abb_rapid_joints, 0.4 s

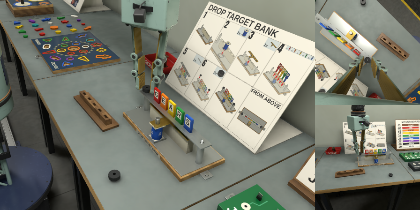R joints 54 36 110 0 34 -88, 453 -580 107, 0 0 -100, -55 83 0, 32. Torso joints 143. Base. Camera 81 -1218 506, 45 71 -54, 86 -51 6
MoveAbsJ [54.0,36.0,110.2,0.4,33.9,-87.8], vmax, fine, tool0;
g_MoveTo 31.5;
Set_torso [143.2];
Set_base [0.0,0.0,0.0];

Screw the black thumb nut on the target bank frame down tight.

MoveAbsJ [54.0,36.0,110.0,0.3,34.1,-126.9], vmax, fine, tool0;
Set_base [0.0,0.2,0.0];
